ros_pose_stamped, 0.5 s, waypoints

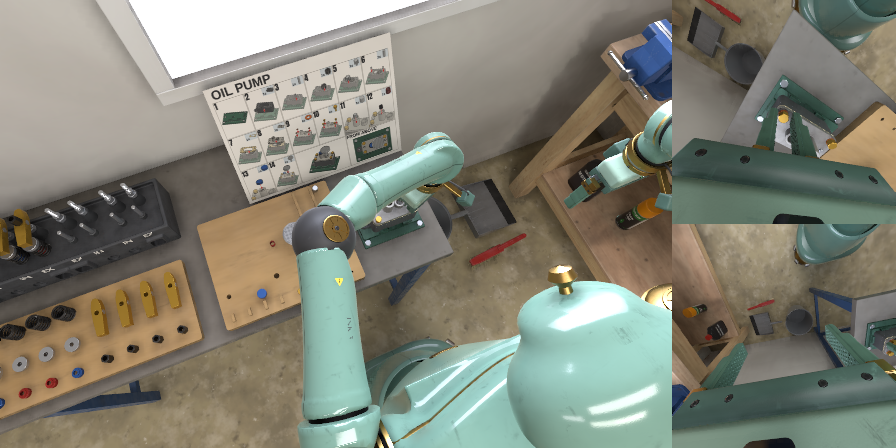R 310 -381 235, 0 0 -100, 0 100 0, 110. L 464 -96 92, 0 1 -100, -35 94 1, 19. Base. Camera 189 211 953, 33 -13 -94, -38 -93 0
right_pose: {position: {x: 0.3098, y: -0.3811, z: 0.2353}, orientation: {x: 0.000, y: -1.000, z: 0.000, w: 0.001}}
right_gripper: {position: 0.1100}
left_pose: {position: {x: 0.4643, y: -0.0959, z: 0.0924}, orientation: {x: -0.178, y: 0.984, z: 0.004, w: 0.001}}
left_gripper: {position: 0.0190}
base: {forward: 0.0000, left: 0.0000, turn_left: 0.000}

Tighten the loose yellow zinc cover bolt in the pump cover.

right_pose: {position: {x: 0.3099, y: -0.3811, z: 0.2356}, orientation: {x: 0.000, y: -1.000, z: 0.000, w: 0.000}}
left_pose: {position: {x: 0.4643, y: -0.0958, z: 0.0928}, orientation: {x: -0.212, y: 0.977, z: 0.000, w: 0.003}}
left_gripper: {position: 0.0069}
base: {forward: 0.0001, left: 0.0001, turn_left: 0.000}
